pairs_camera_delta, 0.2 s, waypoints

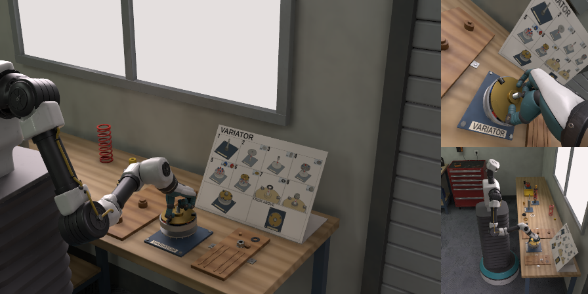R -129 213 1891, 0 92 39, 65 -30 70, 28, tips 15 17 107, 16 77 108, 6 44 67, -10 42 59, -22 40 53. Base. Camera 1028, 0 -92 -40

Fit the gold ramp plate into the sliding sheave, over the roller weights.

position x=+0 y=-3 z=-4 grip=+4 thumb thumb_x=+0 thumb_y=-5 thumb_z=+0 index index_x=+0 index_y=+0 index_z=+0 middle middle_x=+0 middle_y=+0 middle_z=+5 ring ring_x=+0 ring_y=-2 ring_z=+5 little little_x=+1 little_y=-1 little_z=+5 | base forward=+0 left=+0 turn_left=+0.0
